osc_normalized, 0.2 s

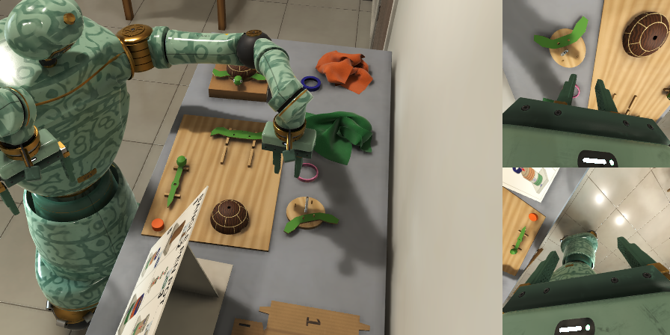R 431 -180 234, 0 0 -100, 0 -100 0, 110. L 643 292 115, 1 1 -100, -86 -51 -1, 36. Base. Camera 1206 -338 1047, -50 45 -74, 68 74 0

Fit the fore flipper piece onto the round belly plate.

[0.000, 0.000, 0.000, 0.000, 0.000, 0.000, -1.00, -0.203, 0.089, 0.011, 0.014, 0.002, 0.466, 0.35, 0.000, 0.000, 0.000]
